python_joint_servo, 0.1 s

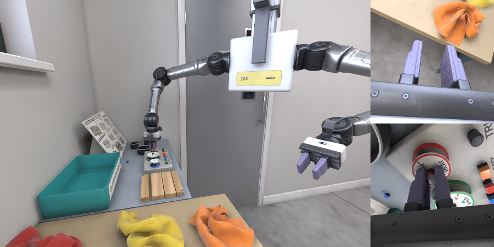R joints 40 83 -94 97 70 -39 3, 282 -550 918, 1 -1 -100, -37 93 -1, 11. L joints 58 59 -101 118 -16 -35 89, 481 205 1054, 75 -43 -50, -50 -87 0, 29. Torso joints 554. Base. Camera 1034 122 1292, -84 -49 -22, -50 87 -1
right.servo_j([0.705, 1.442, -1.639, 1.701, 1.229, -0.678, 0.050])
right.gripper.move(0.011)
left.servo_j([1.006, 1.033, -1.757, 2.065, -0.286, -0.609, 1.553])
left.gripper.move(0.029)
torso.move(0.554)
base.move(0.000, 0.000, 0.000)

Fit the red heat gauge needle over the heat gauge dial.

right.servo_j([0.704, 1.442, -1.639, 1.700, 1.233, -0.676, 0.047])
right.gripper.move(0.026)
